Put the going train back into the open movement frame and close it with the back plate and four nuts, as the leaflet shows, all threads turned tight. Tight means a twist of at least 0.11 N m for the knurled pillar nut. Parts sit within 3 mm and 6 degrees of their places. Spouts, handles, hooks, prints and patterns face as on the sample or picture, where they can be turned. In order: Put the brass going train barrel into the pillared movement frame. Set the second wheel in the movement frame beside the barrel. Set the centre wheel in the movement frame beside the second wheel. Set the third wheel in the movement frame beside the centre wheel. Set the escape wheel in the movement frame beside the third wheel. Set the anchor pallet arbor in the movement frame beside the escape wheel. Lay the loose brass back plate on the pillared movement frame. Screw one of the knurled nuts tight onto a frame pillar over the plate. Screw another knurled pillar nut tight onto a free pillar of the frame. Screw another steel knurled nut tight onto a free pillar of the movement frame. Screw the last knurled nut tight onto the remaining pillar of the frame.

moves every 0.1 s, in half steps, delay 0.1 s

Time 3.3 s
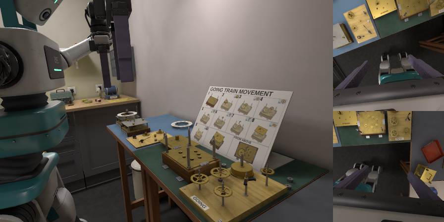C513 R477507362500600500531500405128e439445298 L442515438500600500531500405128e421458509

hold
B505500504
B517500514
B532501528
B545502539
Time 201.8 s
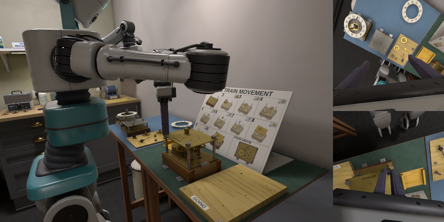C513 R496560422500600501500499600013e522504352 L453515513500600500592500461128e392470550

R502500500498606500500
R502500500498606500500
R502500498500606500500
R502500498500608500500
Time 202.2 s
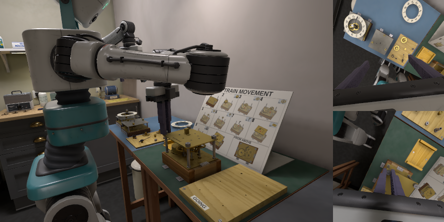C513 R496560422500600501572500569013e522504352 L453515513500600500592500461128e392470550

R502500498498608500500e500500502
R502500498498606500500
R502500498498606500500
R502500498498606500500
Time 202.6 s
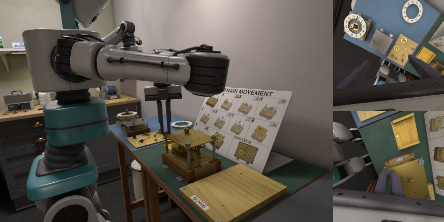C513 R496560422500600501600500494013e522505352 L453515513500600500592500461128e392470550

R500500498498606500500e502498500
R500500498498608500500
R500500498498608500500
R500500498500606500500
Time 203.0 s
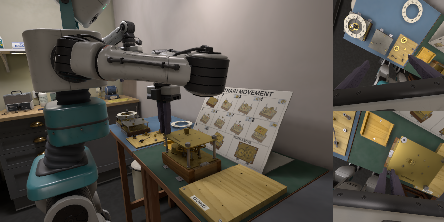C513 R496560422500600500555500417013e522506353 L453515513500600500592500461128e392470550

R500500498500606500500
R500500498500606502500
R500500500500606502500
R500500500500606500510e500498502
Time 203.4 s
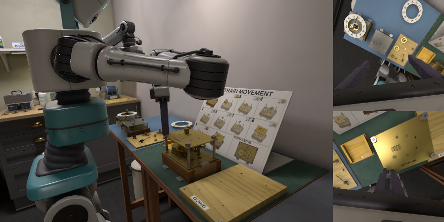C513 R496560422500600500488500401013e521507353 L453515513500600500592500461128e392470550

R500500500500606500509
R500500500500600500500
R500500500500562500500
R500500500500520500500
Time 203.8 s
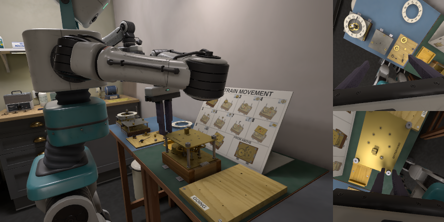C513 R496560422500600500423500436023e521507353 L453515513500600500592500461128e392470550

hold
R500500500500500500500
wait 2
R500500500500454500500
R500500500500408500500
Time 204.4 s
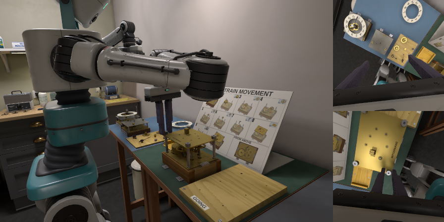C513 R496560422500600500424500435022e521507353 L453515513500600500592500461128e392470550

R500500500500394500500
R500500500500392500500
R500500500500392500500
R500500500500392500500e502492498
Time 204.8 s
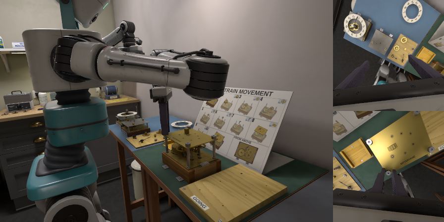C513 R496560422500600500495500400022e521507353 L453515513500600500592500461128e392470550

R500500500500392500500
R500500500500392500500
R500500500500392500500
R500500500500392500500
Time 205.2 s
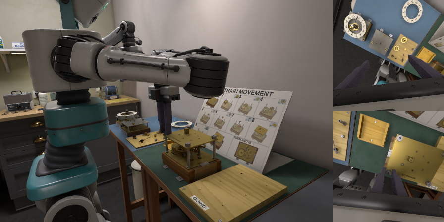C513 R496560422500600500570501429022e522506352 L453515513500600500592500461128e392470550

R500500500500392500500e502490500
R500500500500392498500
R500498500500392498500
R500500500500392500500
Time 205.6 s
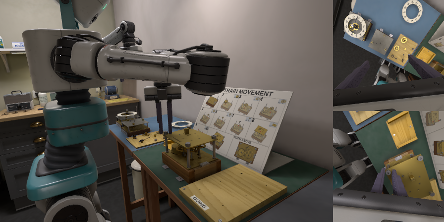C513 R496560422500600500600500503022e522505352 L453515513500600500592500461128e392470550

R500500500500392500500
R500500500500392500500
R500500500500392500500
R500500500500392500500
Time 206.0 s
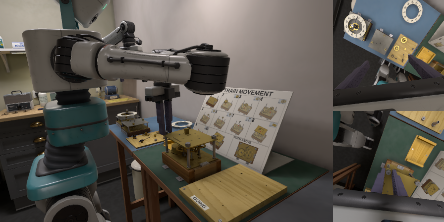C513 R496560422500600500565500576022e522504353 L453515513500600500592500461128e392470550

R500500500502392500500e499492496
R500500500502392500500
R500500500500394500500
R500500500500394500500
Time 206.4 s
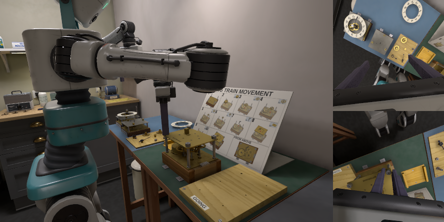C513 R496560422500600501488500599022e522503352 L453515513500600500592500461128e392470550

R500500500500392500500
R500500500500392500500
R500500500500392500500
R500500500500392500478e502490498
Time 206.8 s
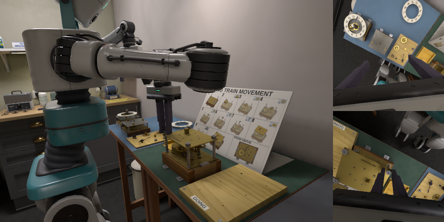C513 R496560422500600500413500550022e522503352 L453515513500600500592500461128e392470550

R500500500500392500500
R500498500500400500500
R500500500500446500500
R500500500500500500500
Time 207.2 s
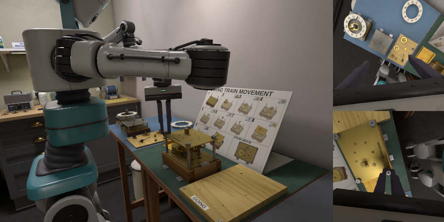C513 R496560422500600500401500488014e522502352 L453515513500600500592500461128e392470550

R500500500500552500500
R500500500500590500500
R500500500500604500500
R500500500500606500500
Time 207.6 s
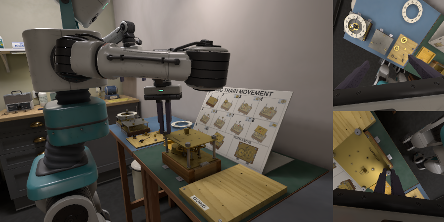C513 R496560422500600500406500534014e522502352 L453515513500600500592500461128e392470550

R502500500500606500500
R502500500500606500500e500494500
R502500500500608500500
R502500500500608500500
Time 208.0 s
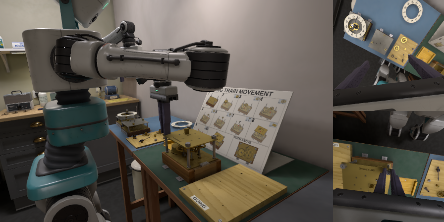C513 R496560422500600500460500592014e522503352 L453515513500600500592500461128e392470550

R502500500500606500500
R502500500500606500500
R502500500500606500500
R502500500500606500500
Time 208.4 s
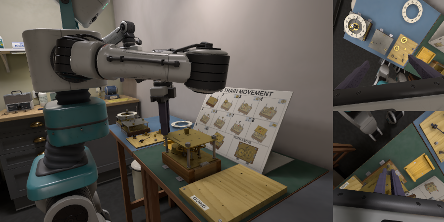C513 R496560422500600500539500592014e522504352 L453515513500600500592500461128e392470550

R502500500500608500500
R502500500500608500500e500500500
R502500500500606500500
R502500500500606500500
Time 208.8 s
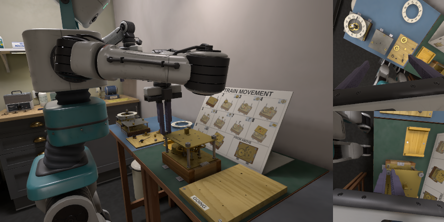C513 R496560422500600500594500534014e522505352 L453515513500600500592500461128e392470550

R502500500500608502500
R500500500500608502500
R500500500500606500500e500498502
R500500500500606500500
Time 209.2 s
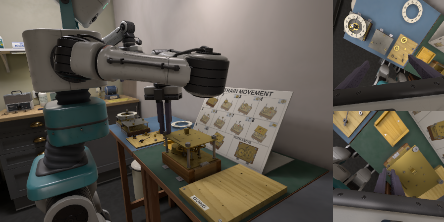C513 R496560422500600500589500454014e522506352 L453515513500600500592500461128e392470550

R500500498500606500500
R500500498500606500500
R500500500500606502500
R500500500500606502500
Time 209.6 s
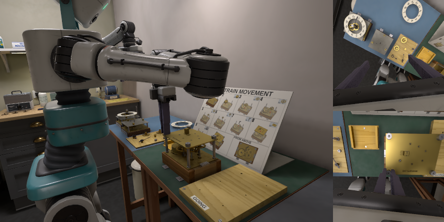C513 R496560422500600500528500404014e522506353 L453515513500600500592500461128e392470550

R500500500500608500500e500496502
R500500500500608500510
R500500500500606500508
R500500500500598500500
